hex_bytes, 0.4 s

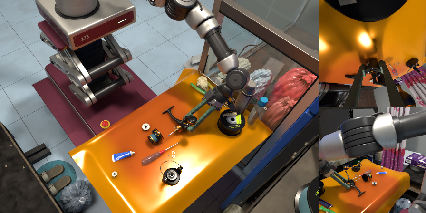R 157 876 544, -57 79 -23, 21 -13 -97, 42. Camera 909, 3 82 58, 100 -4 0

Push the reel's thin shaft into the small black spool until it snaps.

7747EB79E8548227C1AB3
